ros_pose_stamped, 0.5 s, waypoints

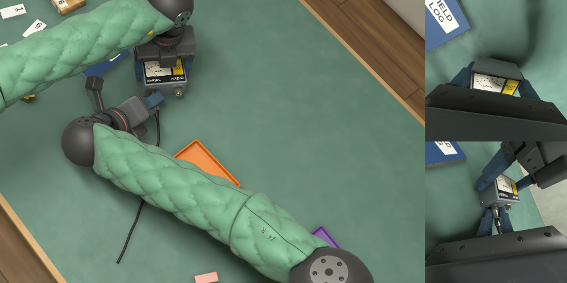R 921 -205 29, 79 -40 -47, 21 -55 81, 17. L 990 -206 28, -7 -3 -100, 38 -93 0, 85. Camera 286 -304 1184, 45 -3 -89, 21 -97 13
right_pose: {position: {x: 0.9211, y: -0.2049, z: 0.0294}, orientation: {x: 0.806, y: 0.293, z: 0.354, w: 0.374}}
right_gripper: {position: 0.0169}
left_pose: {position: {x: 0.9904, y: -0.2063, z: 0.0283}, orientation: {x: 0.981, y: 0.192, z: -0.036, w: 0.007}}
left_gripper: {position: 0.0848}

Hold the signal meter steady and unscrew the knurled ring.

right_pose: {position: {x: 0.9227, y: -0.2054, z: 0.0275}, orientation: {x: 0.904, y: 0.237, z: 0.332, w: 0.130}}
right_gripper: {position: 0.0279}
left_pose: {position: {x: 0.9903, y: -0.2057, z: 0.0272}, orientation: {x: 0.981, y: 0.191, z: -0.035, w: 0.004}}
left_gripper: {position: 0.0749}
